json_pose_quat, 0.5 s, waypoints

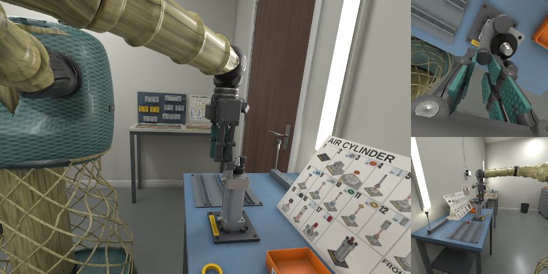R 596 -384 220, 0 -1 -100, 19 -98 0, 20. Base. Camera 471 -862 376, 16 96 -22, 99 -15 6
{"arm": {"position": [0.596, -0.384, 0.220], "rotation": [0.002, 0.996, 0.094, -0.002], "gripper": 0.020}, "base": [0.000, 0.000, 0.000]}

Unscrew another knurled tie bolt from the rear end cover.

{"arm": {"position": [0.599, -0.390, 0.221], "rotation": [0.002, 0.957, 0.289, -0.003], "gripper": 0.035}, "base": [0.000, 0.000, 0.001]}
